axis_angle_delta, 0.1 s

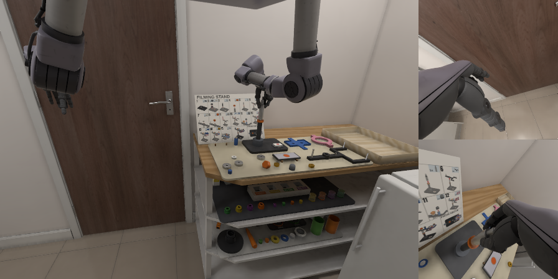R 380 -445 248, 1 1 -100, 9 -100 0, 17, tips 15 30 125, 22 61 125, 5 62 125, -12 43 56, -28 40 51. L 593 425 273, 0 0 -100, -100 0 0, 96, tips 15 12 123, 26 -105 124, 5 -106 125, -16 -106 122, -40 -102 103. Base. Camera -395 246 471, 83 -41 -38, -44 -90 1

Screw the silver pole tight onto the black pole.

right position: -0.1 0.0 0.0; rotation: -0.07 0.13 -0.99 5.4; gripper: 0.2; thumb: 0.2 2.0 -0.6; index: -0.1 -1.1 -0.3; middle: 0.0 -0.8 -0.4; ring: 0.0 0.0 0.0; little: 0.0 0.0 0.0
left position: 0.0 0.0 0.0; rotation: -0.82 0.55 -0.16 0.1
base: 0.0 0.0 0.0
